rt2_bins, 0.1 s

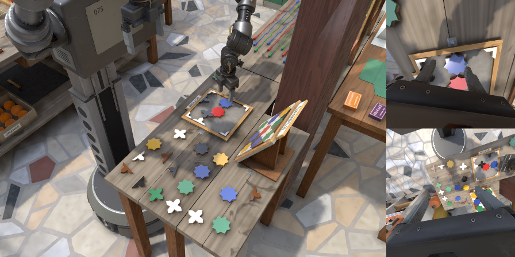R 314 -47 1332, 0 0 -100, 0 100 0, 110. L 356 353 856, 0 0 -100, 95 -32 0, 67. Base. Camera 944 -603 1879, -42 51 -75, 78 63 0

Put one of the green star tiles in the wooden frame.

0 128 128 128 128 128 128 0 116 140 130 128 128 128 87 128 128 128
